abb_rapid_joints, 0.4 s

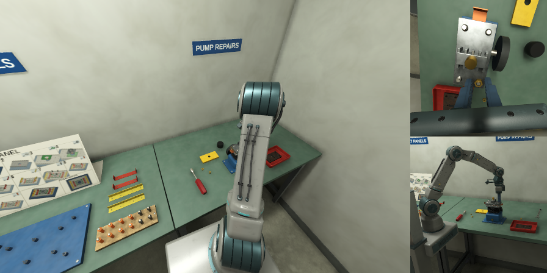R joints 29 31 -10 95 6 55 29, 485 -319 173, -1 0 -100, 94 34 -1, 21. Torso joints 557. Base. Head -20 41. Camera 2 121 727, 71 -26 -66, -35 -94 0
MoveAbsJ [29.5,30.6,-9.9,95.0,5.7,55.1,28.5], vmax, fine, tool0;
g_MoveTo 21.0;
Set_torso [557.5];
Set_base [0.0,0.0,0.0];
Set_head [-20.3,40.9];

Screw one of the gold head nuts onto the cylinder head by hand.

MoveAbsJ [38.6,30.3,2.5,95.0,-2.2,54.9,-21.6], vmax, fine, tool0;
